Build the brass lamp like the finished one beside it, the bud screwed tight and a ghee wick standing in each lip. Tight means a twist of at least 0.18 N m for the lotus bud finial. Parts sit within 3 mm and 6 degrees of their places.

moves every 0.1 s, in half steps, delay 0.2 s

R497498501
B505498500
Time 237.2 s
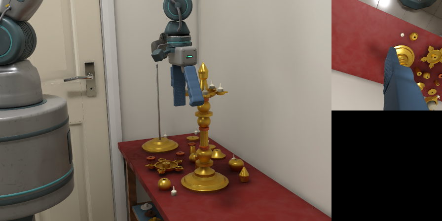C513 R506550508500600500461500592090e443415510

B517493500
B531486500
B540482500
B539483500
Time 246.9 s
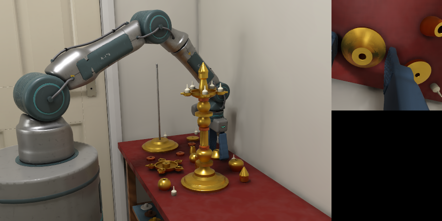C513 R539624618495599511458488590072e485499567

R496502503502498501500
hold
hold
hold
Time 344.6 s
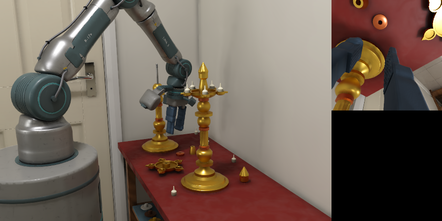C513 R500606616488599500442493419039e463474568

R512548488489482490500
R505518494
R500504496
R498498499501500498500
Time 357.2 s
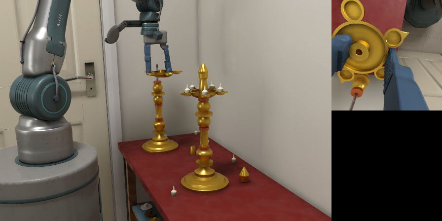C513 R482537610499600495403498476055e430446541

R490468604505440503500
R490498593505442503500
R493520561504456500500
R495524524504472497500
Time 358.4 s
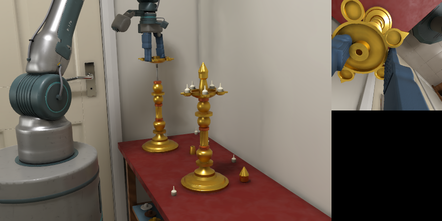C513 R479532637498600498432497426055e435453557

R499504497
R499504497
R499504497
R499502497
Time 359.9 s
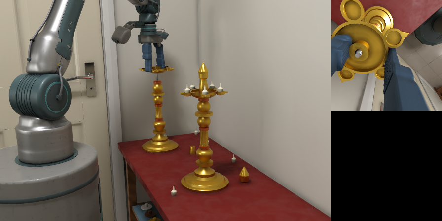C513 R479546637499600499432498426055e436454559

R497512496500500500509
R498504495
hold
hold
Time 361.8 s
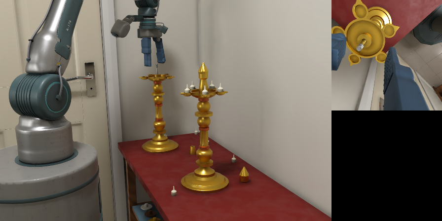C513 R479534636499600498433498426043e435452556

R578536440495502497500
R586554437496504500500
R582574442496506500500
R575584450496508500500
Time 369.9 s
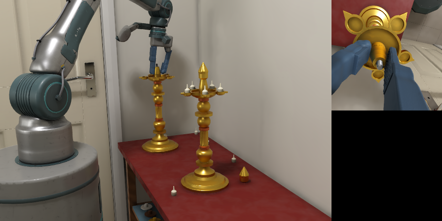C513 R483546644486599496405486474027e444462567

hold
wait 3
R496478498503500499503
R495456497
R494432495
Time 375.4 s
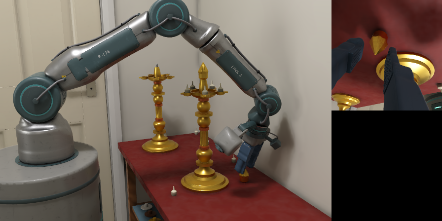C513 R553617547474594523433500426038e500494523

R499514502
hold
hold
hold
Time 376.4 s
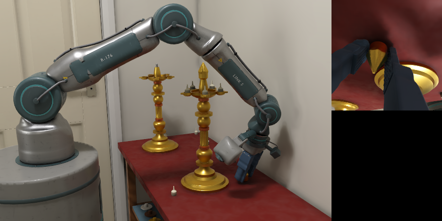C513 R554618547475594523433500426029e500494523

R506374492501494494500
R509370491502496492500
R512370493502498492500
R515372501502500492500
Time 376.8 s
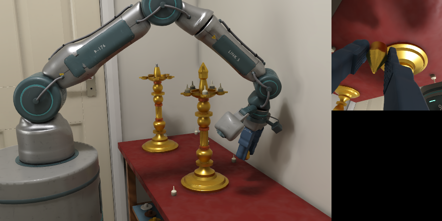C513 R555595545478595523436504423029e491480521

R514372518502500492500
R507376537502498492500
R492386558502494496500
R479398574501492498500
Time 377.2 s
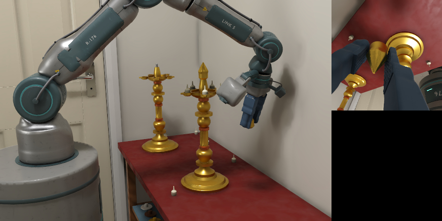C513 R558570548484596524437508423029e482470521

R466414588502492501500
R455424594501492503500
R444434597500492504500
R439440599500490504500
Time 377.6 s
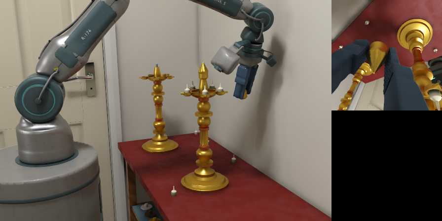C513 R552552565483596523441508420029e475464528

R431448600500490504500
R428454598502490505500
R421460597501492507500
R420464597499492506500
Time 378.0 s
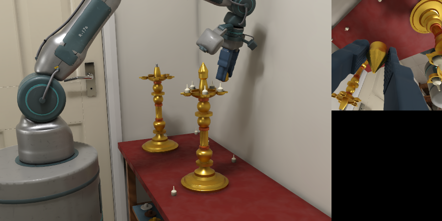C513 R539542585478595521446506416029e467460536

R418468596500492504500
R416470595500492504500
R413474591500492504500
R413476591500492504500
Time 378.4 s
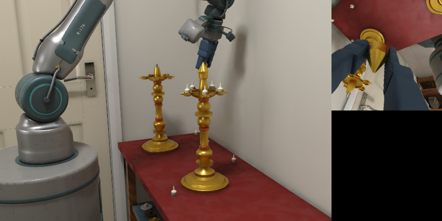C513 R522535604474595518451503413029e460458543

R410478590500492504500
R408482589500492504500
R406486588501490503500
R408488584501488503500
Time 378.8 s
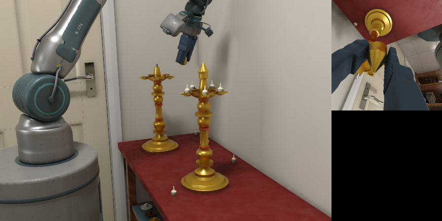C513 R504532623471594515456501410029e454457551

R418492573501486503500
R431496560501486503500
R452502539502486501500
R470502521500486500500
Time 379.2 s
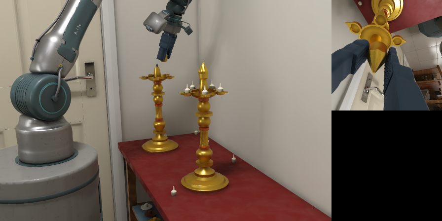C513 R488531639468594512464500407029e449459558

R487502505
R496498500
R499496497502500501500
hold
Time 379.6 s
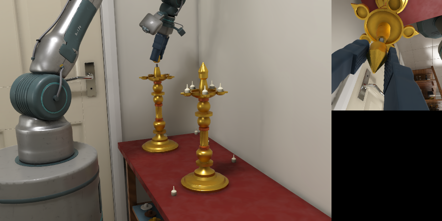C513 R484532642468594510470500405029e448460561

hold
R500500496
R498504495
R497508496
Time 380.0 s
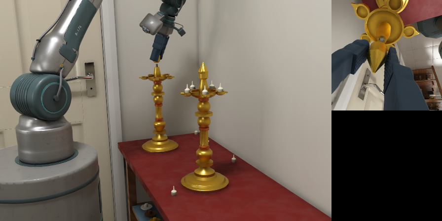C513 R484532642467594510470500405029e448460561

R497508496
R499508497
R499514497
R499496497
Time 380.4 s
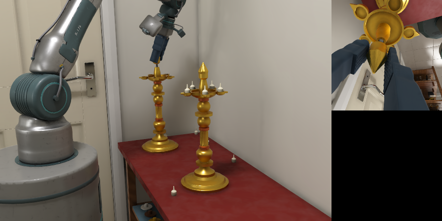C513 R484533642467594511470501405029e448460560

hold
hold
hold
hold
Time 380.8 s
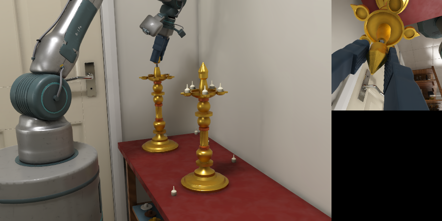C513 R484533642467594510470500405029e448460561

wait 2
R499498497
R499500497
hold
R498500495
hold
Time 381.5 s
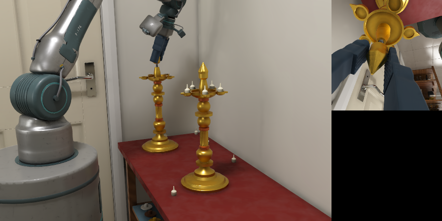C513 R484533642467594510470500405029e448460561

R499498497
R499498497
R499500497
hold
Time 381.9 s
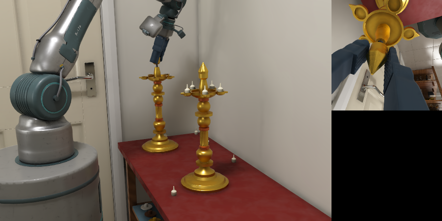C513 R484534642467594510470500405029e448460561

R499498497
R499498497
R499500497
hold
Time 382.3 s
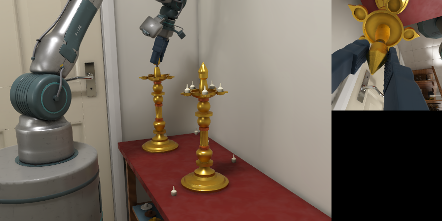C513 R484534642467594510470500405029e448460561

R499498497
R499498497
R497500496
hold
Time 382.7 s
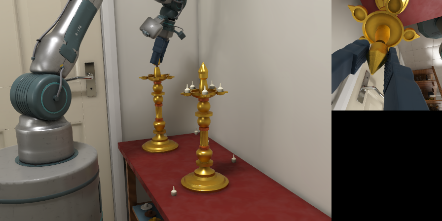C513 R484535642467594510470500405029e448460561

R497500496
hold
R499498497
R497498496
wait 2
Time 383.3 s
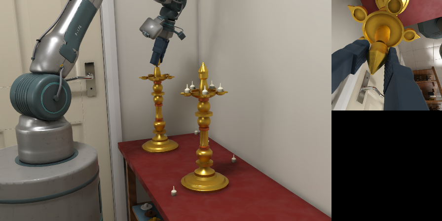C513 R484535642467594511470500405029e448460561

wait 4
R499498497
hold
hold
R498498495
hold
hold
R495498496
hold
hold
R495498497
R494498499
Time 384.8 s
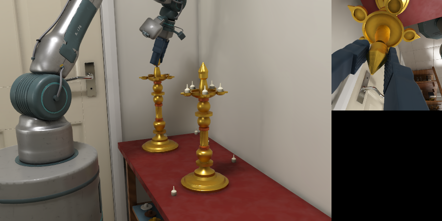C513 R484535642468594511470500405029e448460561

R496498500
R498498499
R500498500500500500500
R501500498500502500500
R501498498
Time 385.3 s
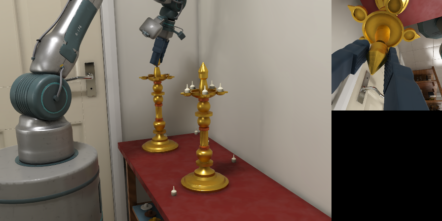C513 R484535642467594510470500405029e448460561

R502498496
hold
hold
hold
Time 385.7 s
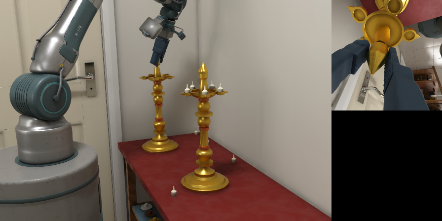C513 R484535642467594510469500405030e448460561

R499498497
hold
R499500497
hold
R499500497500498500500
R499498497
hold
R497498496
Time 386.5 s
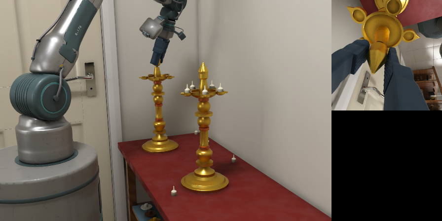C513 R484535642467594510470500405029e448460561

hold
R499498497
R501498498
hold
R502498496
hold
R503498495
R502498492
hold
R502496492
R499496493
R498498495
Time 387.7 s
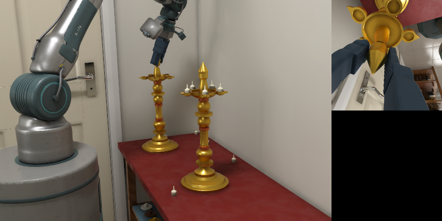C513 R484535641467594510470500405029e448460561

R497496496
R497494496501498498500
R498492499
R498490499
hold
R498494499
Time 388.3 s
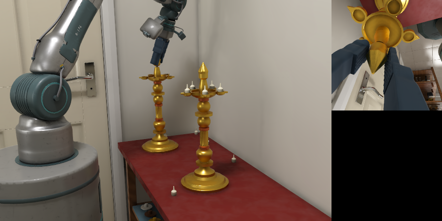C513 R484535642468594510471500404029e448460561

R498496499502500501500
R498504499
R498504499
R498502499
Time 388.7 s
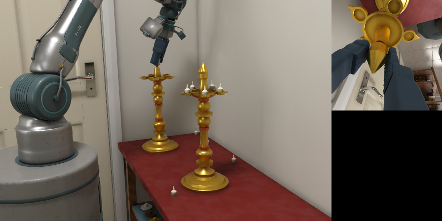C513 R484535642467594510471500404029e448460561

hold
R499500497
hold
R498500495500502500500
R492500498
R491498500
R492498503
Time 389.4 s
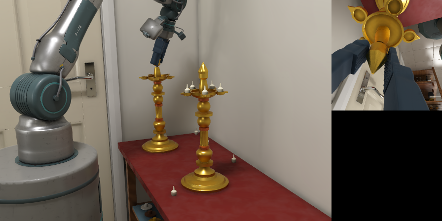C513 R484535642468594511470501405029e448460561

R495500502
R497500501
R498496499
R499494497
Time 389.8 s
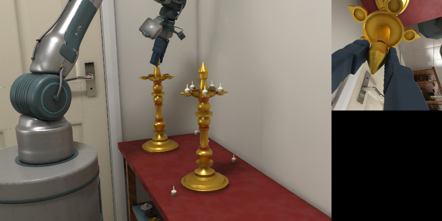C513 R484535642468594511470501405029e448460561

R500494496500502500500
hold
R500498496
hold
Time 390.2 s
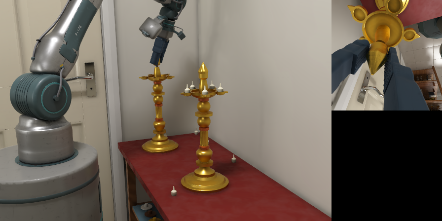C513 R484535642467594511469500405029e448460561

R500500496
hold
hold
hold
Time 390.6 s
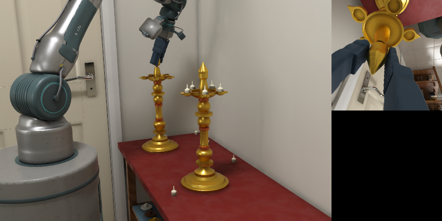C513 R484535642467594511469501405029e448460560

hold
hold
R499498493
R500498491
hold
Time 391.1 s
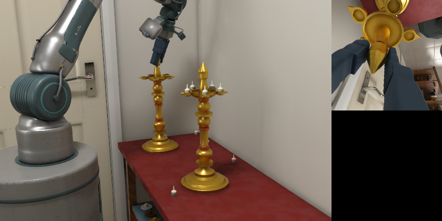C513 R484535642467594511469501405029e448460560

R497498496
hold
hold
hold
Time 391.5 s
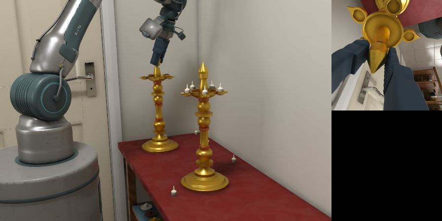C513 R484535642468594511469501405029e448460560

R498498499
R497498496
hold
R495498496
R496498498
hold
R498498499
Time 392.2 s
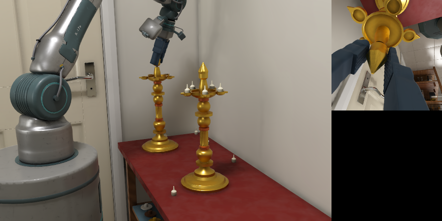C513 R484535642468594511469501405029e448460560

R497498501
R499498502
hold
R501498503
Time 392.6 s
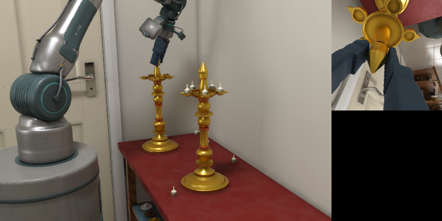C513 R484535642468594511469500405029e448460561

R504498502
hold
R503498499
R502498496
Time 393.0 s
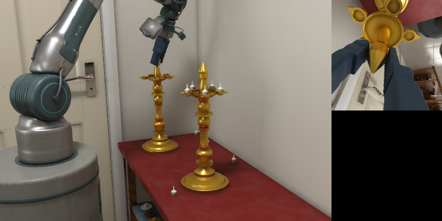C513 R484535642467594510469500405029e449461561

R500498496
R499498493
R497498492500498500500
R496496494
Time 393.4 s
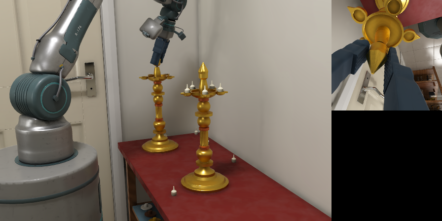C513 R484535642467594511469500405029e448460561

R496496494500498500500
hold
R497498496
hold
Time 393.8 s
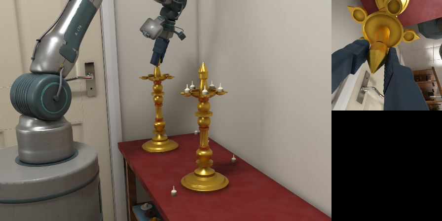C513 R484535641467594511470501404029e448460560

R499496497
R499492497
R499490497
R499492497
R499496497
R501500498
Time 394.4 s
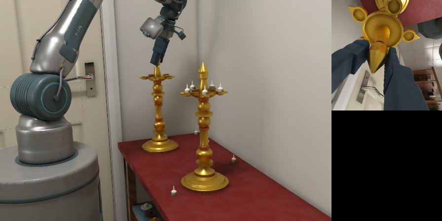C513 R484535641467594510471500404029e448460561

hold
R499498497
R499498497
hold
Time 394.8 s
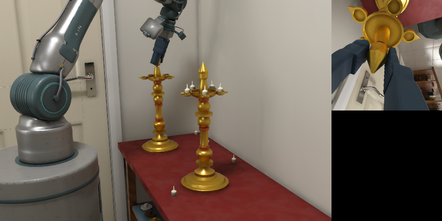C513 R484535642467594511470500404029e448460561

R499500497
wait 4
R502498496
R504498495
hold
R505498494
